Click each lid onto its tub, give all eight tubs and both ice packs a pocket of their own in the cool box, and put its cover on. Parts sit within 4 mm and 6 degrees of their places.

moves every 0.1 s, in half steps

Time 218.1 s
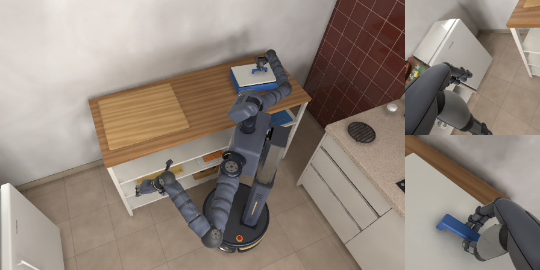C552 R613859690502600495479505598017t515531624i524563625m507563625r490543556l478542551e635819591 L439830416500600500598500481096t515512623i521394624m504394625r487393622l472396602e513805351

R494498509
R489498502502500500500
R489500496
R493504495504500501500
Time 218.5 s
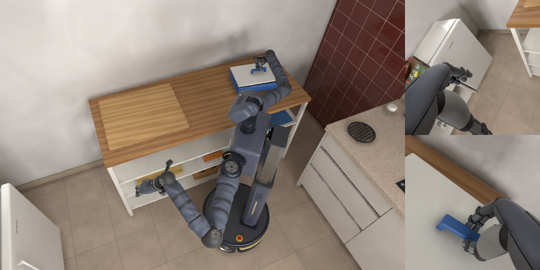C552 R611860690502600496479504598017t515531624i524563625m507563625r490543556l478542551e634819592 L439830416500600500598500481096t515512623i521394624m504394625r487393622l472396602e513805351

R499508494506500501500
R503508494506500503500
R505506497506500503500
R503502496
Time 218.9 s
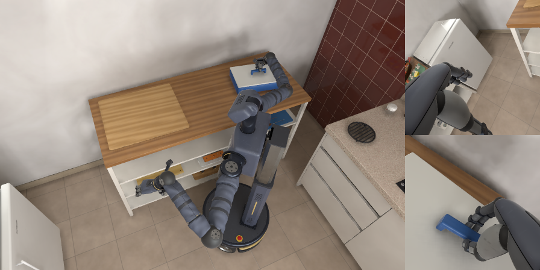C552 R611862690500600501479500598017t515531624i524563625m507563625r490543556l478542551e636821589 L439830415500600500598500481096t515512623i521394624m504394625r487393622l472396602e513805351

hold
R500500500
hold
R500502500t501511496i499495498m499495498
R502500500t500504499i500498499m500498499
R502498500t500499500i500501500m500501500
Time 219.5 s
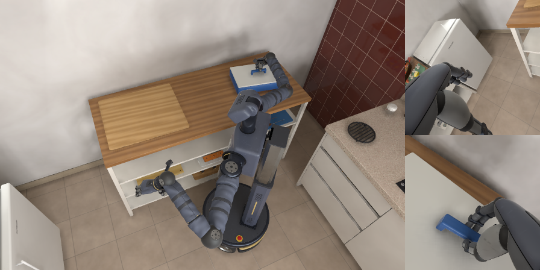C552 R611862690501600501479500598018t514530624i524564625m506564625r490543556l478542551e636821589 L439830415500600500598500481096t515512623i521394624m504394625r487393622l472396602e513805351

R502496500t500498500i500502500m500502500
R500490500t500497500i500503500m500503500
R500478500t500496500i500504500m500504500
R500464500t500489500i500511500m500511500r500498504l501498503
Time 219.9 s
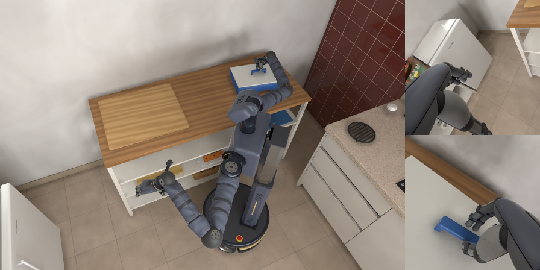C552 R612860690501600501479499598025t514527624i524567625m506567625r490543556l478542551e636820589 L439830415500600500598500481096t515512623i521394624m504394625r487393622l472396602e513805351

R500430498t501482500i500518500m500519500r500499504l500499503
R500398498t501480500i500519500m500519500r500498507l500498505e493472515
R498382500l500499503
R500388500r500500503l500500503
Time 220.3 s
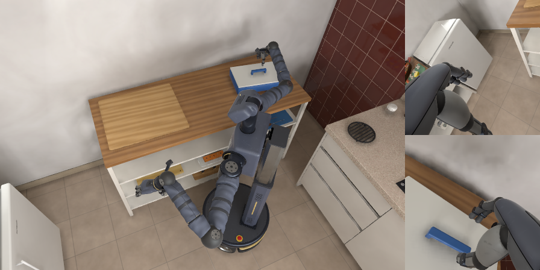C552 R611837690500600501479499598068t515505624i524588625m506588625r490540563l478540557e635814592 L439830415500600500598500481096t515512623i521394624m504394625r487393622l472396602e513805351

R500418500t500498500r500500502l500500502
R500452500r500500502
R500480502
Rr500500501l501500501
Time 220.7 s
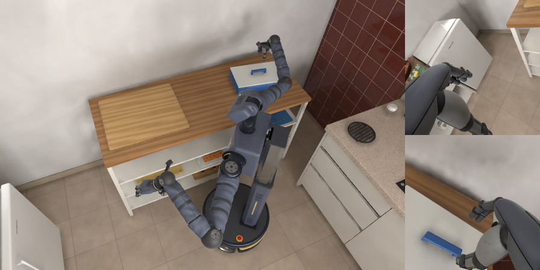C552 R611827690501600501479500598070t515504624i524589625m506589625r490540565l478540558e633810594 L439830415500600500598500481096t515512623i521394624m504394625r487393622l472396602e513805351

R500500500500500502500
Rr500500501
Rl500499501
hold
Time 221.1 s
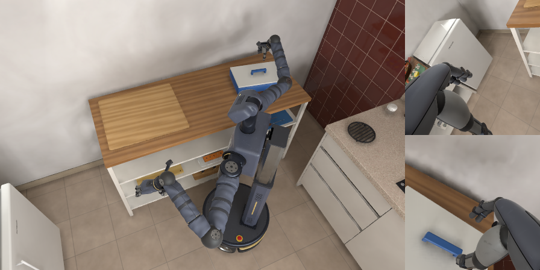C552 R611827690500600500479500598070t515504624i524589625m506589625r490540566l479539560e633810595 L439830415500600500598500481096t515512623i521394624m504394625r487393622l472396602e513805351

hold
hold
hold
hold
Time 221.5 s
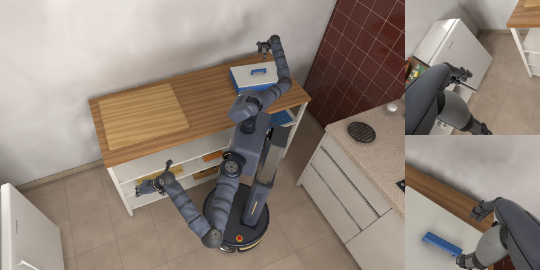C552 R611827690500600500479500598070t515504624i524589625m506589625r490540566l479539560e633810595 L439830415500600500598500481096t515512623i521394624m504394625r487393622l472396602e513805351

hold
hold
hold
hold
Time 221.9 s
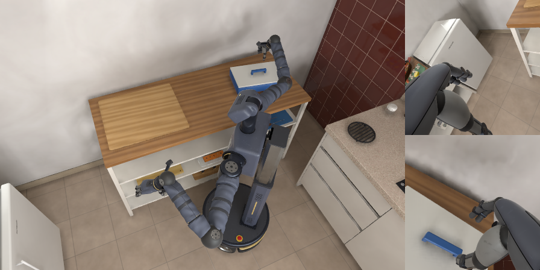C552 R611827690500600500479500598070t515504624i524589625m506589625r490540566l479539560e633810595 L439830415500600500598500481096t515512623i521394624m504394625r487393622l472396602e513805351

done
